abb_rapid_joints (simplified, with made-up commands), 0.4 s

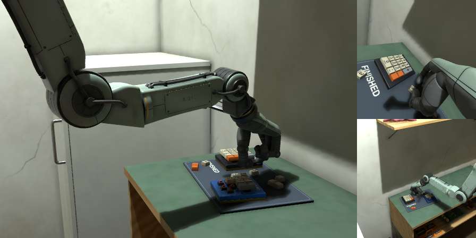R joints -6 13 82 6 -58 -9, 666 96 30, 0 0 -100, 97 24 0, 8, tips 22 37 129, 24 76 131, 8 53 90, -13 48 80. Torso joints 761. Camera 62 -713 394, 42 88 -23, 90 -44 -2
MoveAbsJ [-5.7,13.3,81.5,5.8,-58.2,-9.5], v10, fine, tool0;
g_MoveTo 8.3;
Set_thumb [22.1,36.9,128.7];
Set_index [23.6,76.0,130.7];
Set_middle [8.3,52.6,89.6];
Set_ring [-13.2,48.4,79.6];
Set_torso [760.7];

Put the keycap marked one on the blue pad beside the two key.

MoveAbsJ [-6.2,13.2,81.1,4.6,-57.2,-7.6], v20, fine, tool0;
g_MoveTo 8.0;
Set_thumb [22.2,37.7,128.7];
Set_index [23.4,75.6,130.5];
Set_middle [8.2,52.6,89.7];
Set_ring [-13.2,48.4,79.7];
